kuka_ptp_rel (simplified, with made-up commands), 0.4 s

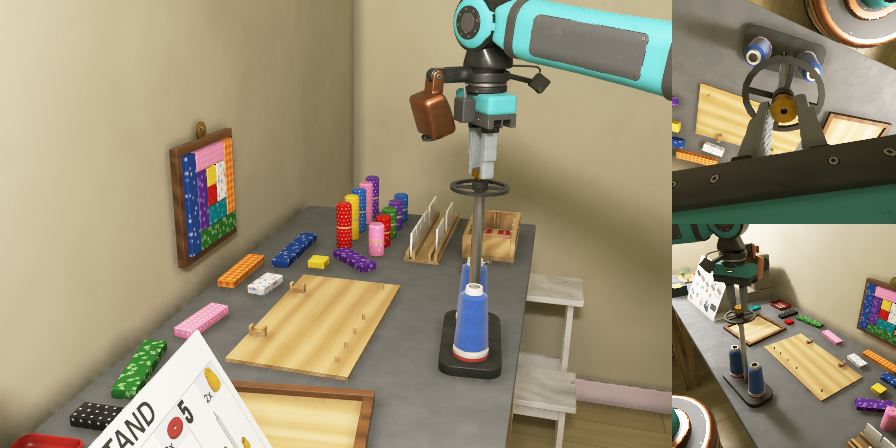R joints 21 -15 98 0 97 -73, 460 -155 311, 0 0 -100, -79 62 0, 26. Base. Camera 31 867 572, 54 -78 -31, -82 -57 0

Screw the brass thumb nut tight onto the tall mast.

PTP_REL {A1 0.13, A2 -0.04, A3 0.05, A4 0.26, A5 -0.06, A6 45.76}
GRIP(20.2)
